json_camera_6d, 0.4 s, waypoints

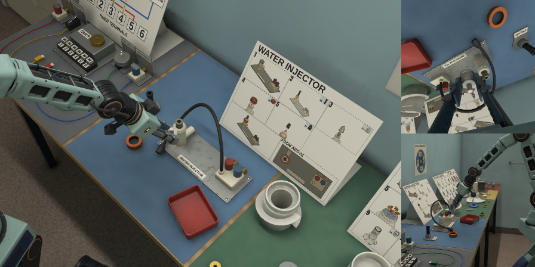R -87 0 1231, 45 28 85, -51 -71 49, 29. Base. Camera 1149, 0 -59 -81
{"arm": {"position": [-0.087, 0.000, 1.231], "rotation": [-0.738, 0.652, 0.174, -0.507, -0.706, 0.494], "gripper": 0.029}, "base": [0.000, 0.000, 0.000]}

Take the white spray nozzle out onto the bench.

{"arm": {"position": [-0.099, 0.080, 1.267], "rotation": [-0.767, 0.614, 0.188, -0.456, -0.727, 0.513], "gripper": 0.000}, "base": [0.000, 0.000, 0.000]}
